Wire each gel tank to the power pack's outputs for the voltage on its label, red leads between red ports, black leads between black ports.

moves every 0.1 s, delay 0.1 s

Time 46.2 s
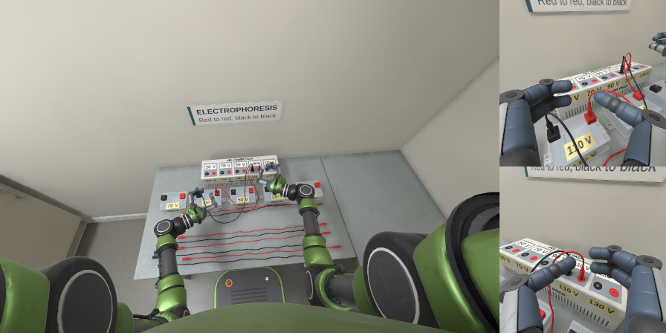C557 R519690371452509587584477549017t500482629i512516631m488517630e555656249 L451697342531508595592521468034t500526630i512475631m488475631e451655223

R510508471495488480500 L476508482490507517500i500483514
R509511470495488480500 L476507481489507517500t500509507
R510513470495488480500 L477506480489507518500t500503503
R510513469496488480500 L477506480489507518500
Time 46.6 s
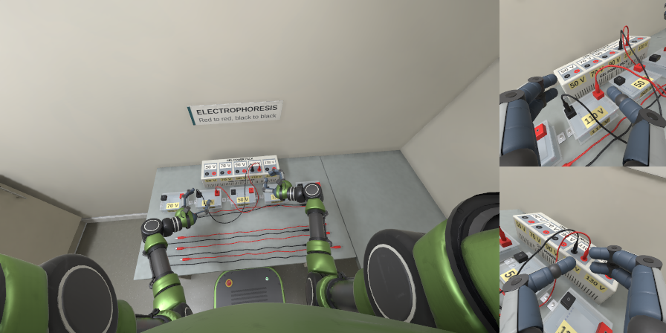C557 R523694361444526579569462561017t500482629i512516631m488517630e555656244 L443700336536526590584534457074t500546645i512455646m488455647e453655224

R510513470496488480500 L477506481489507518500
R510513470495488480500 L477507481489506517500
R509514470495488480500 L477507481489506517500
R509514471495488480500 L477506481489506517500
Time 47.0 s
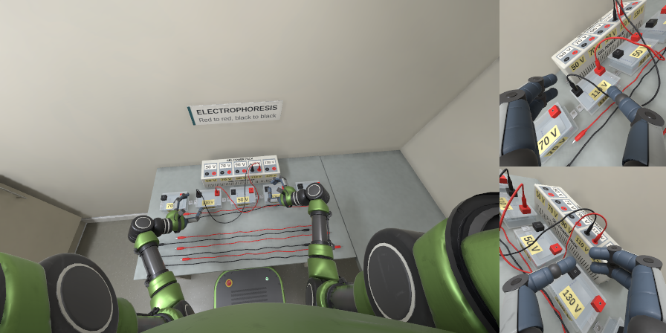C557 R526699350442543569550452572017t500482629i512516631m488517630e554656240 L435703329535544582572544446074t500546646i512455646m488455647e454655225

R509514470495488480500 L477505481489507517500
R510513470495488480500 L477505481489507517500
R510513470494488480500 L477506481489507517500
R510513471495488480500 L477507482489507517500
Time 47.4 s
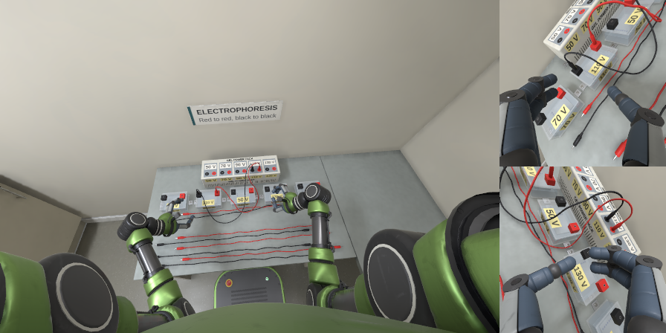C557 R529704340445560558527447581017t500482629i512516631m488517630e554656237 L427705323531561573557549435074t500546646i512455647m488455647e454655226

R509514471495488480500 L477508482489507517500
R509515471495488480500 L477508483489507517500
R509514471495488480500 L477509484489507517500
R509514472494488480500 L477510486489507518500
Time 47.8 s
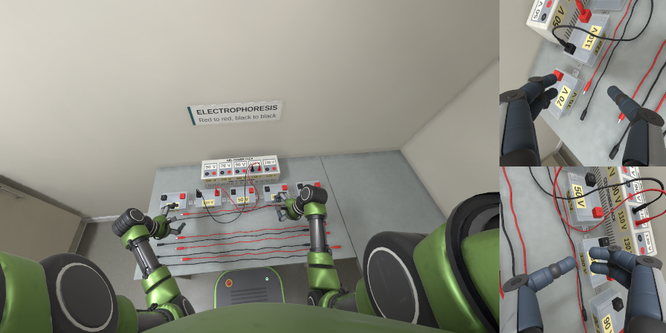C557 R533710330453575546502449586017t500482629i512516631m488517630e554655234 L419708317523575562542550424074t500546646i512455647m488455647e452656228

R509514473494488480500 L477512488489507518500
R509516476495488480500 L477513489488507517500
R509517481495488481500 L476515490488507516500
R509521490495488481500 L476517490486507516500
